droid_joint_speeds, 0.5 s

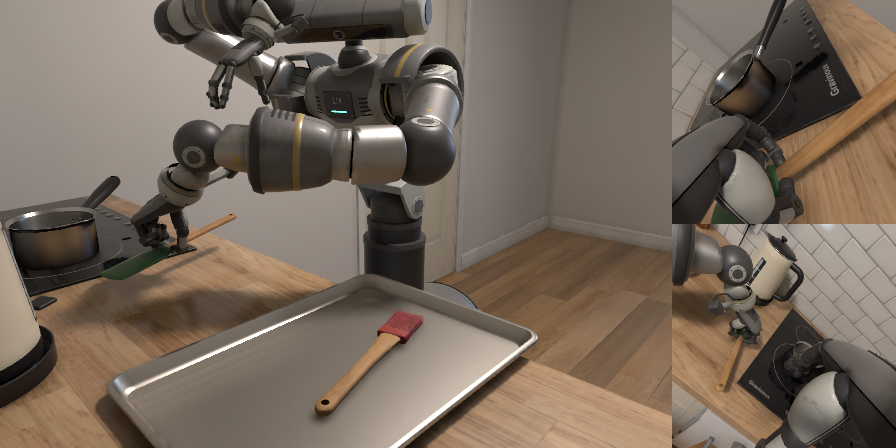R joints 142 26 -82 127 -91 98 -79, 468 5 254, 0 0 -100, 100 0 0, 81, tips 13 -10 103, 18 89 104, 3 90 105, -11 90 102, -24 88 86. L joints 96 39 -76 86 94 -61 -26, 685 87 33, 0 0 -100, -37 93 0, 3, tips 15 -28 89, 16 -51 89, 6 -38 52, -8 -36 47, -18 -35 42. Torso joints 188. Camera 1010 820 307, -66 -70 -29, -72 69 -3

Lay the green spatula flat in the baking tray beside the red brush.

[0.00, 0.00, 0.00, 0.00, 0.00, 0.00, 0.00, 0.00, 0.000, 0.000, 0.000, 0.000, 0.000, 0.000, 0.000, 0.000, 0.000, 0.000, 0.000, 0.000, 0.000, 0.000, 0.000, 0.02, 0.03, 0.02, 0.00, 0.03, -0.03, -0.02, 1.00, 0.003, -0.018, -0.011, 0.003, 0.016, -0.012, 0.000, 0.000, 0.000, 0.000, 0.000, 0.000, 0.000, 0.000, 0.000, 0.000]
